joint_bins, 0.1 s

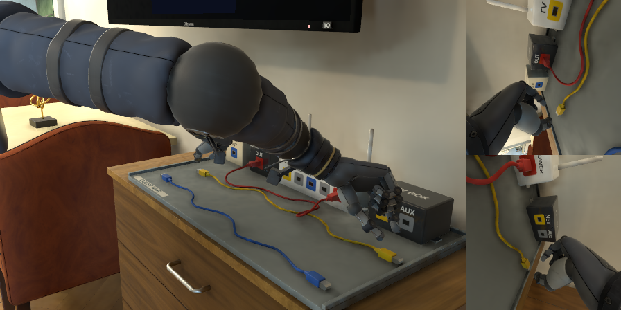R joints 78 62 -102 94 21 -69 46, 591 -491 914, 0 -70 -71, 100 -3 4, 15, tips 15 26 124, 15 68 126, 6 44 74, -10 40 66, -21 39 60. L joints 66 -3 -86 70 13 -109 51, 588 21 913, 3 70 -72, -100 0 -4, 15, tips 14 -26 124, 15 -68 126, 6 -43 74, -10 -40 66, -22 -40 60. Torso joints 716. Base. Camera -27 -876 1247, 59 75 -29, 79 -61 0

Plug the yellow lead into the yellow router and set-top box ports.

125 126 128 125 126 130 130 41 128 128 128 128 128 128 128 128 128 128 128 128 128 128 128 126 127 127 125 127 131 129 39 128 128 128 128 128 128 128 128 128 128 128 128 128 128 128 128 128 128 128
